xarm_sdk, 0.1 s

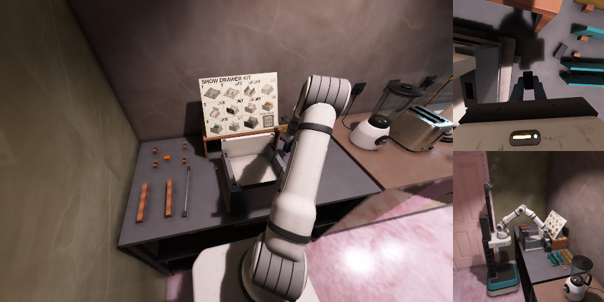R 567 -328 96, 3 0 -100, 27 -96 1, 19. Base. Camera 3 133 739, 68 -15 -71, -21 -98 0
arm.set_servo_cartesian([566.7, -328.4, 96.4, 179.4, -1.3, 15.7])
arm.set_gripper_position(144)
base.move(0.0, 0.0, 0.0)

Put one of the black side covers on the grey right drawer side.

arm.set_servo_cartesian([556.7, -298.7, 143.2, 179.7, -2.0, 7.7])
arm.set_gripper_position(0)
base.move(0.1, 0.0, 0.0)
